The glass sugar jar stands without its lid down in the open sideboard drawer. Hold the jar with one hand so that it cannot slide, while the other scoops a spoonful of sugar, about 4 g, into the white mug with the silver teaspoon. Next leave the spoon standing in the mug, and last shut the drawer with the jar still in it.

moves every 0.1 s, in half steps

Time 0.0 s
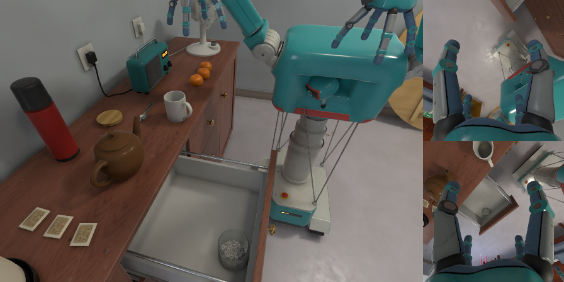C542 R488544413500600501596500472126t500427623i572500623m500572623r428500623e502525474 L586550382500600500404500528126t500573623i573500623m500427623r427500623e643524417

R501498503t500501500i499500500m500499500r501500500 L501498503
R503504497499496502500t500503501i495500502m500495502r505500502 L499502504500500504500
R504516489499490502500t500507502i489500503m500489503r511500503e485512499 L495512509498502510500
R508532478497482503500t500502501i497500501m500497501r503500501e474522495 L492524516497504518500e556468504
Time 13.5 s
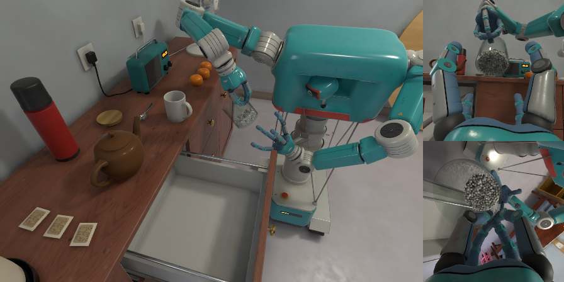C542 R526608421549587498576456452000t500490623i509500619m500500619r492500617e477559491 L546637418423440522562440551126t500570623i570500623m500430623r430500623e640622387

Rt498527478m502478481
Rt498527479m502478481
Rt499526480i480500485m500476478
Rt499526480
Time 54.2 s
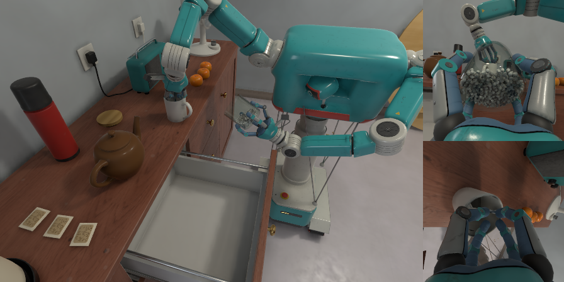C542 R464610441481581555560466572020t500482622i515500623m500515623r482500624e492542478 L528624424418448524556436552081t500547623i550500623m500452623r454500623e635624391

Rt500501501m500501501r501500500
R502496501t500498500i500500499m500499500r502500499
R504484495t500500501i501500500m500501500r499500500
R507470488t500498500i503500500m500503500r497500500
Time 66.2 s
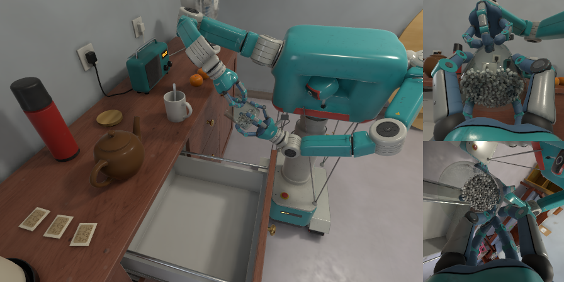C542 R524609422563577491566440455000t500490624i513500619m500501620r489500617e476566497 L528624424418448524556435552081t500547623i550500623m500452623r454500623e635624391

Rt500529478i481499488r513499493
Rt500528480i483500488m501477479r510499495
Rm501477479r509498496
Rt501528479m502477479r509498496
Rt501528478m502477479r509497496
Rt501528478m500475476r510496495
Rt501529478r509496496
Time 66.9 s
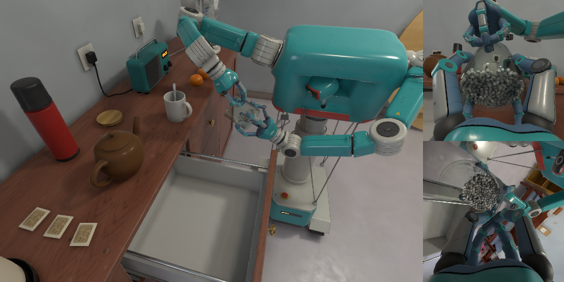C542 R524609422563577491566440455000t500490624i508500616m500500620r491500617e476566497 L528624424418448524556435552081t500547623i550500623m500452623r454500623e635624391

Rt502529478r509495496 Lt500477496i466500493m500534492r534500491
Rt502529477m500476477r507494497 Lt500492499i488500499m500512499r512500499
Rt502529477m501476477r507493498 Lt500501500i501500500m500499500r499500500
Rt503529477m500475476r507493497 Lt500502500i502500500m500498500r498500500
Rt503529477r507492498 Lt500503500i503500500m500497500r498500500
Rt503530476r506491497 Lt500504500i504500500m500497500r498500500
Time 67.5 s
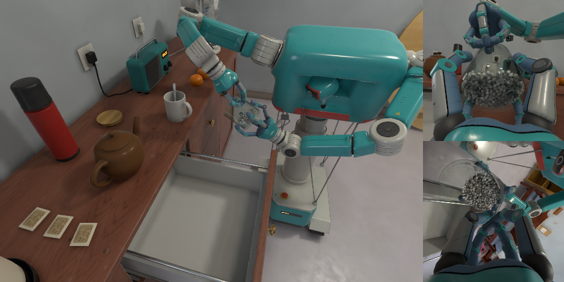C542 R524609422563577491566440455000t500491624i508500616m500500619r491500617e476566497 L528624424418448524556436552087t500549623i552500623m500448623r449500623e635624391

Rt503530476i483500488r506491498 Lt500511500i510500500m500490500r490500500
Rt503530476m500476478r504490499 Li507500500m500490500r490500500
Rt503530475r503489499 Lm500494500r491500500
Rt504530475r503489499 Li501500500m500499500r497500500
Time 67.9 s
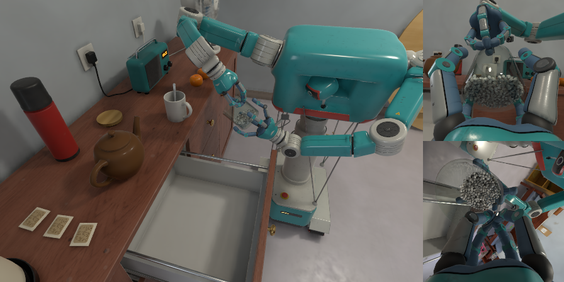C542 R524609422563577491566441454000t500491624i508500616m500500619r491500617e476566497 L528623424418448524556436552106t500559623i559500623m500439623r439500623e635624391

Rt504530475m501477478r502489500 Lr501500500
Rt504530475m501477478r502489500
Rt504530475m501477478r502489500
Rt504530475m501476478r502490500
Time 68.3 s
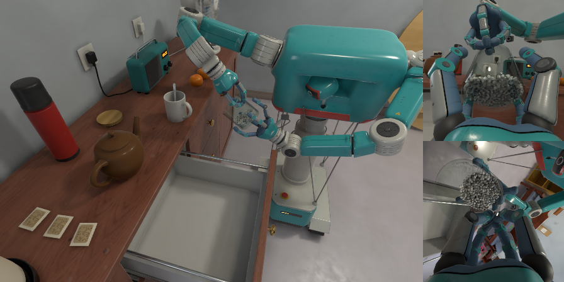C542 R524609422563577491566441454000t500491624i508500616m500500619r491500618e476566497 L528624424418448524556436552106t500560623i560500623m500440623r440500623e635624391

Rt504530475m502476478r502490500 L504500501t500501500i501500500r500500501
Rt504530475m502476477r501490500 L517508496
Rt504530475m503476477r501490500 L533518491t500502500i502500500m500498500r498500500
Rt504530475m503476477r501490500 L547526488r499500500
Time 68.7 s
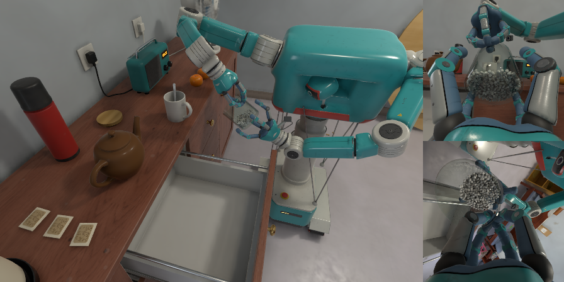C542 R524609422563577491566440455000t500491624i508500616m500500619r490500618e476566497 L531626423418448523556436552107t500561623i561500623m500440623r439500624e638625389

R500496500t504530475m503476476r501490500 L557530485t500502500i502500500m500498500r498500499
R500496494497496501500t504530475m503476476r501490500 L568526483r499500500
R501498487496490505500t503530475m504476476r501490501 L577520482r499500500
R498498478493486506500t503530476m504476476r501490501 L587508479
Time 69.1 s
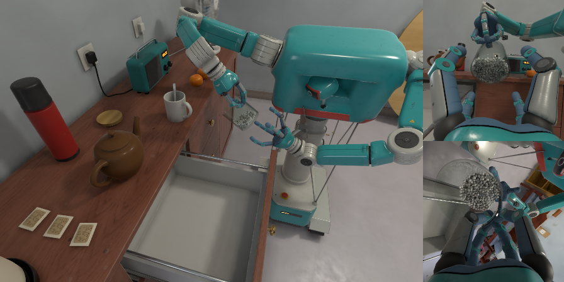C542 R523609420562578492569441458000t500491624i508500616m500500619r490500618e475565495 L545632419418448523556436552111t500562623i562500623m500438623r438500623e650628383

R497500473492480510500t503530476m504475476r501491501 L593496480e578486459
R498500467489476511500t504530476i481501486m506475476r502490499 L598492479e581478462
R498500461489472513500t503530475i483500488m505475475r502490499 L600492478e583478467
R497500458488470515500t503530475m505475475r502491499 L600492480
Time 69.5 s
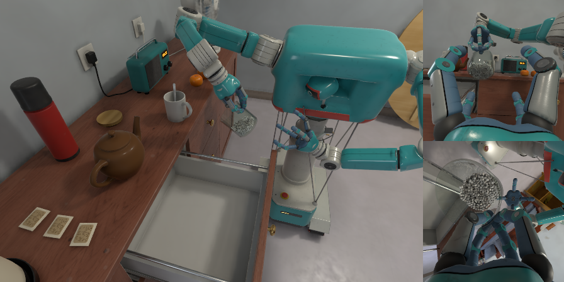C542 R522610413557582497579444475000t500491624i508500616m500500619r489500619e475563484 L566631414418448523556435552111t500563623i562500623m500438623r438500623e668624375

R497502458486470514500t504530476i482501487m507475475r503490499 L597492481
R494500459486470514500t504530476i482501487m507475475r502490499 L598490479
R496500460486470514500t504530476i482501487m507475475r502490499 L598492479e581466488
R497500458485470516500t504530476i483501488m507475475r502490499 L591492481e574464492
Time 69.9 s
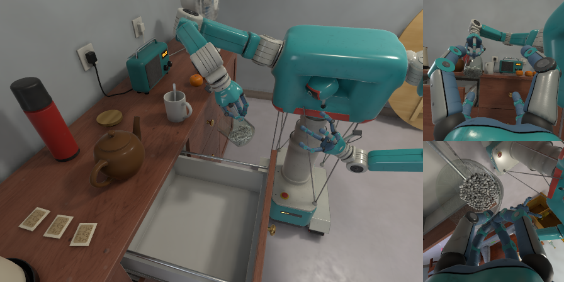C542 R521611404548588501588452499000t500491624i508500616m500500619r489500619e477562473 L587630409418448523556435552111t500563623i562500623m500438623r438500623e687618372

R497502458485470516500t504530475i482501487m508475474r502491499 L582492482e567468498
R497500458488470515500t502529478i485498491m505475476r520500485 L563494487
R496500460488470515500t503529477i484498490m507475476r510499493 L541494492
R494504459486470514500t503529477i484498489m507476476r509499494e516492459 L520496497
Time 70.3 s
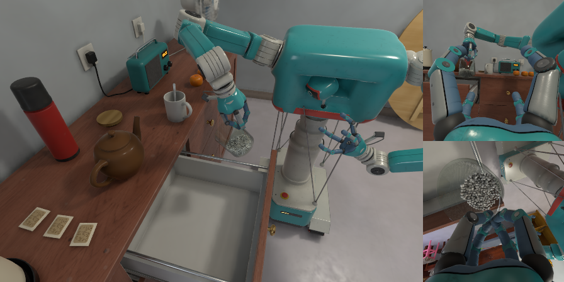C542 R520613394538593502590463524000t500490624i508500617m500500619r491500617e479561462 L601629406418448524556435552111t500563623i562500623m500438623r438500623e698613371

R494508459486470514500t503529477i482498488m500476477r517500487
R497512458486470514500t503529477i484498490
R495518457485470516500t503529477i483498488
R495522457485472516500t503529477i484498490
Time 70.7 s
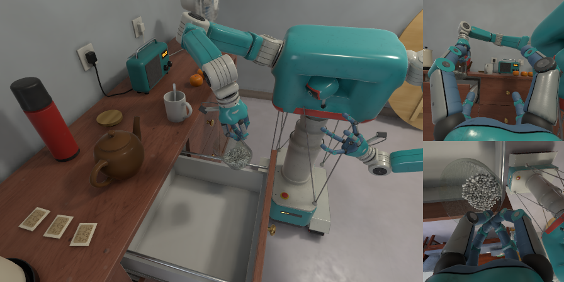C542 R518616385527596500585476547000t500490624i508500617m500500619r492500617e483561453 L602629406418448524556436552111t500563623i562500623m500438623r438500623e699612372

R494528459486472514500t503529477i484497490
R495534457486470514500t503529477i484497490
R494538455485470516500t503529477i484497490
R493540457485470516500t503529477i484497490
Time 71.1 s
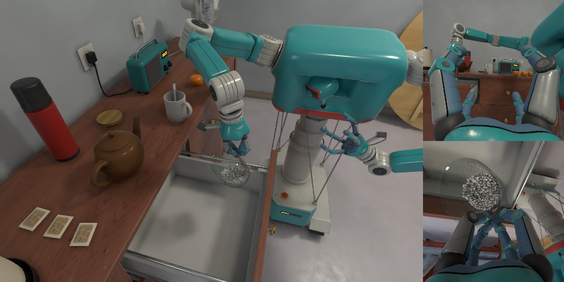C542 R516624375517598496574490567000t500490624i508500617m500500619r492500617e486564445 L602629406418448524556436552111t500563623i562500623m500438623r438500623e699612372

R493542457486470514500t503529477i484497490
R493546457486470514500t503529477i484496489
R493544457485470516500t503529477i484496489
R493542457485470516500t503529477i484496489
